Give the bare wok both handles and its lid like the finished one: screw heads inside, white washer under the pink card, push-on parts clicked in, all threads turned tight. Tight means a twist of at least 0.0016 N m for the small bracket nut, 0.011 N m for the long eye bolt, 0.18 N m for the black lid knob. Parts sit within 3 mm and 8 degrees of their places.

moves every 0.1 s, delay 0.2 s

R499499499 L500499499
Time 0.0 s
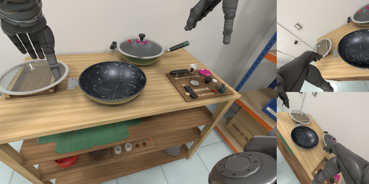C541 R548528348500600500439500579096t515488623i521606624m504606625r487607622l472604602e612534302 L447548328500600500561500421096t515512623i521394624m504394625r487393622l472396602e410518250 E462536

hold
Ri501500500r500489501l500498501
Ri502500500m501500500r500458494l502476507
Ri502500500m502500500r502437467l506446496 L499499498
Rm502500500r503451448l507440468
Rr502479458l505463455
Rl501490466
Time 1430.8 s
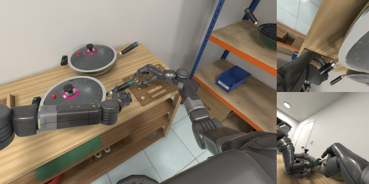C551 R498617364412544482452417528016t515525624i515568626m507543574r490540566l479539560e562617293 L475629357488502599454411496024t515473624i524434625m507434625r490457555l478458551e409572279 E478550

hold
hold
hold
hold
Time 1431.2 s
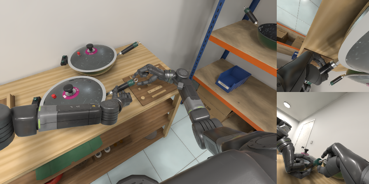C551 R498618364412545482452417529016t515525624i515568626m507543574r490540566l479539560e562617293 L475629357488502599454411496024t515473624i524434625m507434625r490457555l478458551e409572279 E478550

R499498499t500503500i500496500
R499498499500500499500t500505500i500494500
Ri500494500
Rt500504500i500494500
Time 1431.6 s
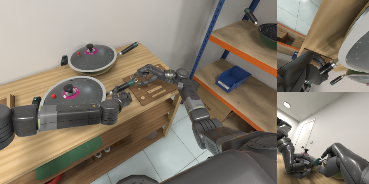C551 R498617364412545482452417529014t515527624i515566626m507543574r490540566l479539560e562617293 L475629357488502599454411496024t515473624i524434625m507434625r490457555l478458551e409572279 E478550

Rt500504500i501494500
Rt500504500i501493500
Rt500504500i501493500
Rt500504500i501493499
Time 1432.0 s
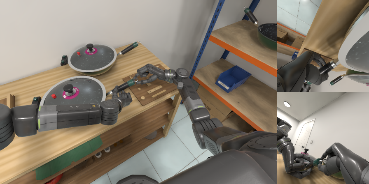C551 R498617364413545482451418529004t515532624i516559626m506543574r490540566l479539560e562617293 L475629357488502599454411496024t515473624i524434625m507434625r490457555l478458551e409572279 E478550

Rt500504500i500496499
Rt500504500i500499499
Rt500505500
Rt500505500i500501500
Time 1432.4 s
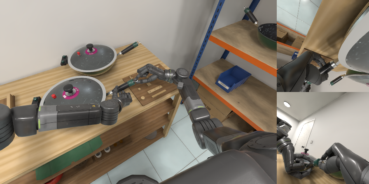C551 R498617364413545482451418529000t515537624i517552626m506543574r490540566l479539560e562617293 L475629357488502599454411497024t515473624i524434625m507434625r490457555l478458551e409572279 E478550

Rt500501499i500499500
Rt501505498i501494498m500500499r500500499l500500499
Rt501509496i502490496m500500497r500500497l500500497
R500499499497502499500t501510496i502490496
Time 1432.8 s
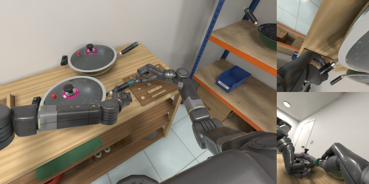C551 R498617364413545482451418529000t515539624i516553626m506543574r490540566l479539560e562617293 L475629357488502599454411496024t515473624i524434625m507434625r490457555l478458551e409572279 E478550

R500499499482510495500m500500497r500500497l501500497
R500499498465518492500t502507498i501492497m500500497r500500497
R500498497459521491500m500500497r500500497l501501498
R500498498461521492500m500500497r500500497l500500498e536498480
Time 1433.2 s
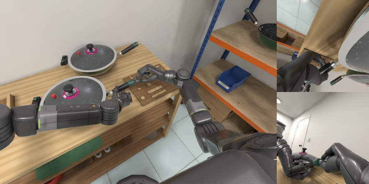C551 R498618364413546482451426547000t514542623i518550624m507543571r491540562l479539556e564618290 L475629357488502599454411497024t515473624i524434625m507434625r490457555l478458551e409572279 E478550

R500499499471517494500m500500497r500500497l500500498
R500499499485509497500t502508497m500500497l500500498
Rm500500497r499501498l500501498
R499498499499500500500m500500497
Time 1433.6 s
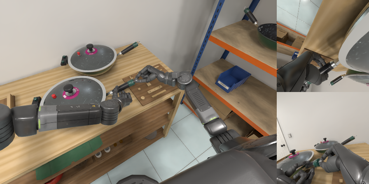C551 R498618364413545482464463586000t514542623i517550625m507544567r491540559l479539553e577619282 L475629357488502599454411497024t515473624i524434625m507434625r490457555l478458551e409572280 E478550

Rm500501498l500501499
R500498498r500501499l500501499
Rm500501499
Rr500501499l500501499
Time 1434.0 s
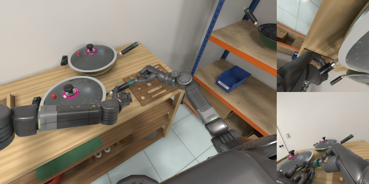C551 R498618364413545482464465587000t514542623i517550625m507544563r490541557l479541552e578618282 L475629357488502599454411497024t515473624i524434625m507434625r490457555l478458551e409572279 E478550

Rr500502499
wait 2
R500499499487507497500
R500499498475513494500e520489503
R500499497469516493500e508495502
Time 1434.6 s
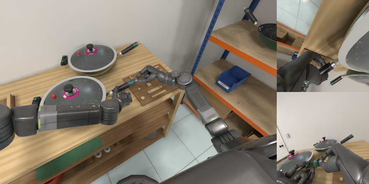C551 R498618364413545482465467587000t514542623i517550625m507545563r490543556l478542551e578618282 L475629357488502599454411497024t515473624i524434625m507434625r490457555l478458551e409572279 E478550

R499499498465518492500e484507501
R499499499461520491500e477507507
R500499500470516493500
R500499500486508496500
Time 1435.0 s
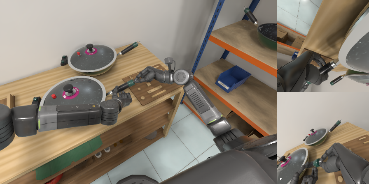C551 R498618364413545481486514598000t513542623i517550625m507545563r490543556l478542551e580617282 L475629357488502599454411497024t515473624i524434625m507434625r490457555l478458551e409572279 E478550

hold
hold
Rt504507498
Rt503504499i500495498
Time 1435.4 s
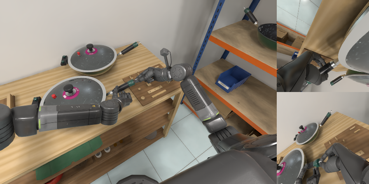C551 R498618364413546482498534594000t513542623i517550625m507545563r490543556l478542551e576617285 L475629357488502599454411497024t515473624i524434625m507434625r490457555l478458551e409572279 E478550

hold
Ri500496499l500500501
R500499498499501500500t502503499i500497499m500500501r500500501
R499499498486507497500m500500502
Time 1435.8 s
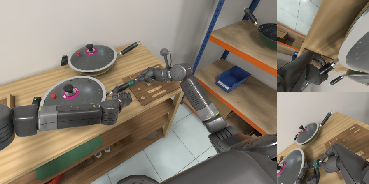C551 R498618364413546482498533594000t513542623i517550624m507545563r490543556l478542551e576617285 L475629357488502599454411497024t515473624i524434625m507434625r490457555l478458551e409572279 E478550

R498498498468516493500t502502499i500498499r500499502l501499502
R498498498457522490500m500499502
R498498498453525489500t502503499m500499502r500499502
R499498498453524489500t503505499i501497499
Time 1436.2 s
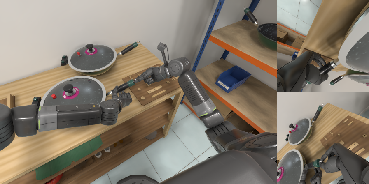C551 R498618364413545482514559579000t513541623i517550625m507545565r490542558l478541552e574616289 L475629357488502599454411497024t515473624i524434625m507434625r490457555l478458551e409572279 E478550

R498498498453524490500t503506499i501496499m500501500r500500499e484471539
R498498498452524489500t503507498i501494498m500501498r499501498l500500499e498461541
R499499498453524489500t502507497i501493497l500501498e501458538
R500498499467517492500t502508497i501492497m500500498r500501498e499470525
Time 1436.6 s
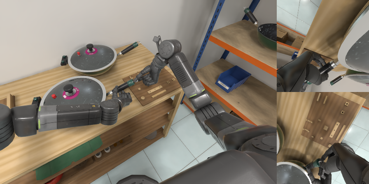C551 R498617363412545482543589515000t514542623i517550625m507544566r490542558l479541553e565608304 L475629357488502599454411496024t515473624i524434625m507434625r490457555l478458551e409572279 E478550

R499498499485508497500
Rm500500499
hold
hold
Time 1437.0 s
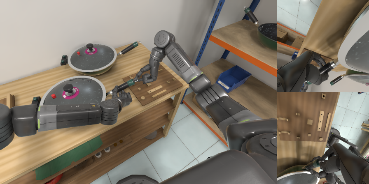C551 R498617363413546482549582471000t513541623i517549624m507545563r490543556l478542551e565595314 L475629357488502599454411497024t515473624i524434625m507434625r490457555l478458551e409572279 E478550

Rt503509497
hold
hold
hold
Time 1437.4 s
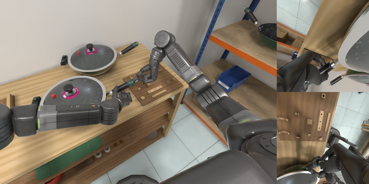C551 R498617363413545482549582471000t513542623i517549624m507545563r490543556l478542551e565595314 L475629357488502599454411496024t515473624i524434625m507434625r490457555l478458551e409572279 E478550

Rt502506498i501495498e502496502
Rt500501500i500499500
R500499499t500499500i500501500
Rt500499500i500501500
Rt502494500i499508500m500499504r500499502l500498502
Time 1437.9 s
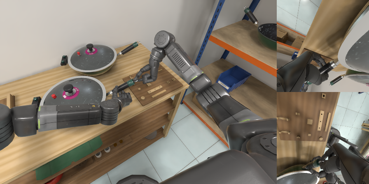C551 R498617363413545482549583471000t512541623i517550625m507545563r490543556l478542551e566595315 L475629357488502599454411496024t515473624i524434625m507435625r490457555l478458551e409572279 E478550

Rt502488500i498514500m500499507r500498506l501497503
Rt502486501i498516501r500499505l501498505
R500498498503498501500t501491501r500499503l500499504
R500499498519490504500i500506500m500500502r500500502l500500503
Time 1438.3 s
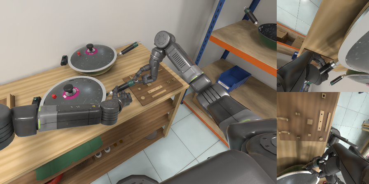C551 R498617363413545482549583471005t514532624i516560625m507544568r490541560l479539554e566595314 L475629357488502599454411497024t515473624i524434625m507434625r490457555l478458551e409572279 E478550

R500499499536482508500m500500502r500500502
R500499498545477510500i500501500m500500502r500500502l501500502
R500499499548475511500t500499500m500500502r500500502e538511473
R500499499547476510500m500500502r500500502l500500502
